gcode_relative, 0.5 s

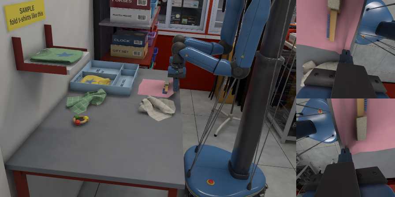R 369 -96 870, -4 0 -100, 100 0 -4, 2. L 376 98 872, -4 0 -100, -100 0 4, 2. Base. Camera 448 1448 1443, 5 -90 -43, -99 -9 7

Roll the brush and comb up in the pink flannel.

T1 G91 G1 X25.0 Y0.2 Z10.4 A-0.3 B4.1 C0.0 S0.0
T2 G91 G1 X27.3 Y-1.0 Z9.9 A-0.1 B4.2 C0.0 S0.0
